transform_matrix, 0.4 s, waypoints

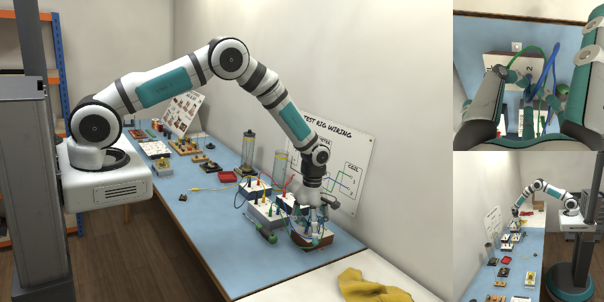R 663 -176 73, 1 -8 -100, -64 77 -7, 7, tips 0 -12 133, 113 -37 129, 7 8 134, -7 9 133, -113 -37 129. Base. Camera -39 -802 665, 47 80 -36, 87 -48 7
matrix: -0.770 -0.638 0.013 0.663 -0.636 0.767 -0.081 -0.176 0.042 -0.071 -0.997 0.073; gripper: 0.007; thumb: 0.000 -0.012 0.133; index: 0.113 -0.037 0.129; middle: 0.007 0.008 0.134; ring: -0.007 0.009 0.133; little: -0.113 -0.037 0.129
base: 0.000 0.000 0.000

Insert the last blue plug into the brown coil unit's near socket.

matrix: -0.770 -0.638 0.013 0.662 -0.637 0.767 -0.081 -0.176 0.042 -0.070 -0.997 0.073; gripper: 0.000; thumb: 0.000 -0.003 0.127; index: 0.110 -0.036 0.131; middle: 0.000 0.000 0.127; ring: -0.001 0.002 0.127; little: -0.110 -0.036 0.132
